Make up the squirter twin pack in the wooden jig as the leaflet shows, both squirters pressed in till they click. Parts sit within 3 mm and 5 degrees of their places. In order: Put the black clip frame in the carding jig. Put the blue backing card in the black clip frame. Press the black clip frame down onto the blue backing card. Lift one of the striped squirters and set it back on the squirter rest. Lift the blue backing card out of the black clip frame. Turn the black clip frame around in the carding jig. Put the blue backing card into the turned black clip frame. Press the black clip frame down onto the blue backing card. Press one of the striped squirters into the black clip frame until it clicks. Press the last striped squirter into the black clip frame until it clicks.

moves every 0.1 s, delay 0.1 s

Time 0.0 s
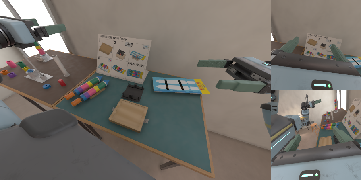C546 R552537304402507516517513598110e604585238 L425519352526507596596507473110e369576277 E529546

hold
B500501502
B499505506
B499510511
B498515517
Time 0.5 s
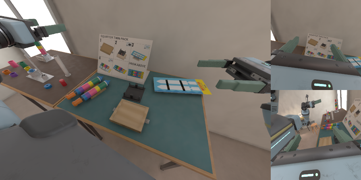C546 R552537304402506516517513598110e604585237 L425519352526507596596508474110e369576278 E529546

B497519523
B497523528
B496527533
B496530537
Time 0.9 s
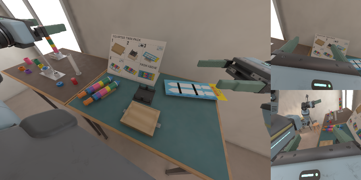C546 R552537304402507516517513598110e605585236 L425519352526507596596507474110e371576278 E529546

B495533540
B495535542
B494536544
B494537546
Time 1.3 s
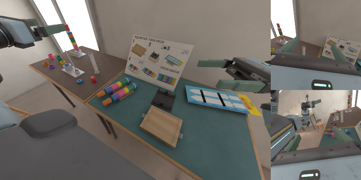C546 R552537304402507516517513598110e606585235 L425519352526507596596507473110e372576278 E529546

B494538546
B494537546
B494536544
B495534542
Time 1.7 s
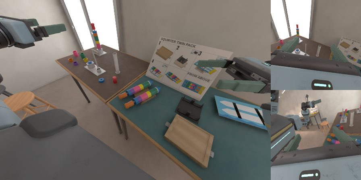C546 R552537304402507516517513598110e606585235 L425519352526507596596507473110e372576278 E529546

B495532540
B496530537
B496527532
B497523527
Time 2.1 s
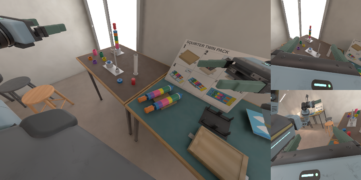C546 R552537304402507516517513598110e606585236 L425519352526507596596507473110e372576278 E529546

B497518523
B498514517
B499509511
B500504505
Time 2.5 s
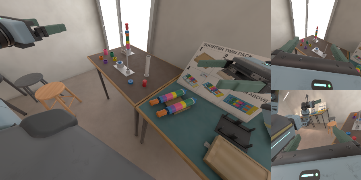C546 R552537304402507516517513598110e605585237 L425519352526507596596507473110e370576278 E529546

hold
hold
hold
hold
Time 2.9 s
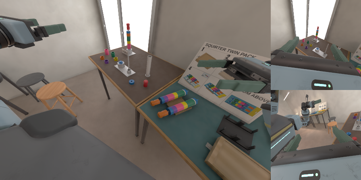C546 R552537304402507516517513598110e604585238 L425519352526507596596507473110e369576277 E529546

hold
E489500
E464499
E429499
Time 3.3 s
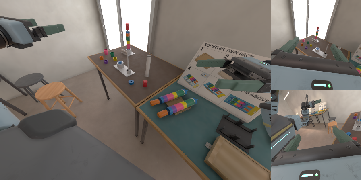C546 R551537305401507514515513598110e604585240 L423519350524507597597507475110e368576274 E527546

E397498
E374498
E367498
E376498
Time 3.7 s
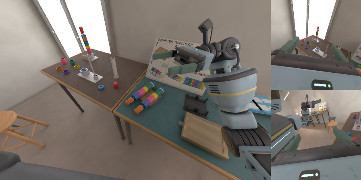C546 R516537318404507472473513595110e591585281 L381519306481507598598507518110e363576214 E503546

E400499
E435499
hold
hold
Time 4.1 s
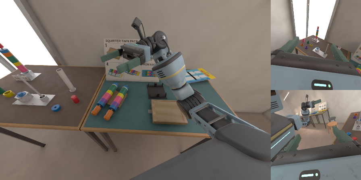C545 R480537316424507436437513576110e564585312 L361519251444507582583507556110e381576160 E479545

hold
hold
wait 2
R503503502500502498488
R506507505499505496475
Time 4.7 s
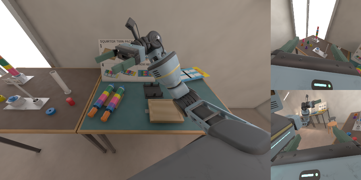C545 R478537316425507434435513575110e562585314 L361519247442507581581507558110e383576156 E478545

R511512508498510494500
R514516511497514491487
R516519512497515490500
R516519512497515489488
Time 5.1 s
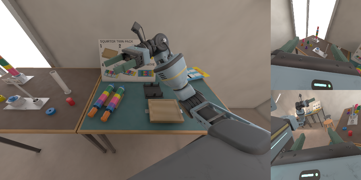C545 R482542319418512444447521582073e571587313 L361519247442507581581507558110e383576156 E478545

R515519512497516489500
R514518512497516489488
R514517511496516490500
R514517511496515490487
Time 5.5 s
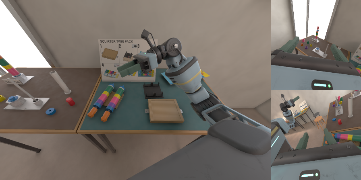C545 R489550324410524464472531591048e585588310 L361519247442507581581507558110e383576156 E478545

R514517511497515489500
R513516511497516489500
R513516510497516489500
R513516510497516489500
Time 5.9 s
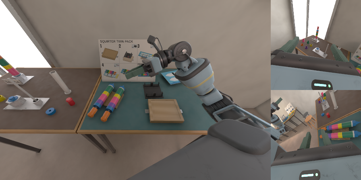C545 R494557329408537484499539592035e596586307 L361519247442507581581507558110e383576156 E478545

R514516510497515489500
R514515509497515489500
R514514509497516489500
R514514509497516489500
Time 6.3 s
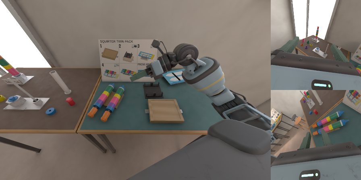C545 R500564333414551502526541587035e604581306 L361519247442507581581507558110e383576156 E478545

R514514510497516489500
R515515509497515489500
R515515509497515489500
R515514509497516489500
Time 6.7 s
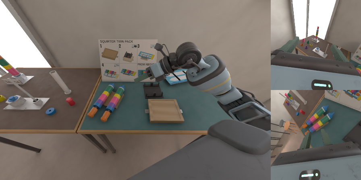C545 R506570337426564519552538576035e608577306 L361519247442507581581507558110e383576156 E478545

R516514509497516489500
R517515509496516489500
R517514509496516489500
R518514508497515489500
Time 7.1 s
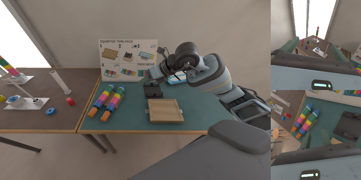C545 R513576341443576531574532559035e608575307 L361519247442507581581507558110e383576156 E478545

R518515508497515489500
R519516509497516489500
R519516509497516489500
R520516509497516489500
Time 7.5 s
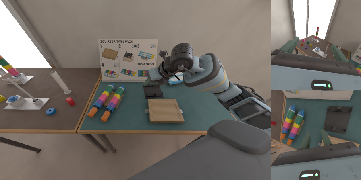C545 R521582345464585538590521539035e606573309 L361519247442507581581507558110e383576156 E478545

R521518509497516489500
R521520509497515489500e500493503
R520523508497513490500e501493502
R517524507498511492500e503496500
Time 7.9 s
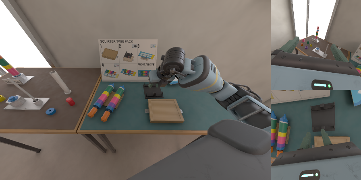C545 R530590349487591539599507516035e605572310 L361519247442507581581507558110e383576156 E478545

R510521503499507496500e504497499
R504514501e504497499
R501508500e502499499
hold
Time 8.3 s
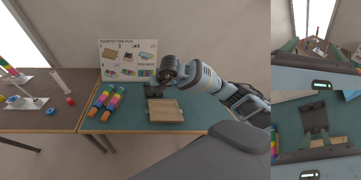C545 R535599350498592538600500505035e607571310 L361519247442507581581507558110e383576156 E478545

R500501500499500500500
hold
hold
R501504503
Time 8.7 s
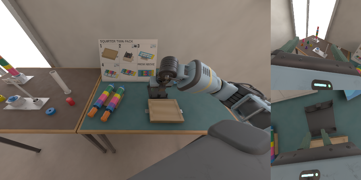C545 R535600350498593538600500505035e607571310 L361519247442507581581507558110e383576156 E478545

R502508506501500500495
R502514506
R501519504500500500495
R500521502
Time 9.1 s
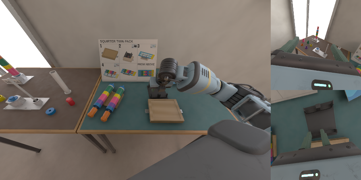C545 R535603352498592538600500504030e607572309 L361519247442507581581507558110e383576156 E478545

R500521500
R500522499
R500526499498500499495
hold
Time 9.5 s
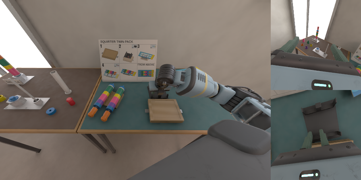C545 R535610353499592538600500505025e608575308 L361519247442507581581507558110e383576157 E478545

R500501499500500501495
hold
R501501500500500500495
hold
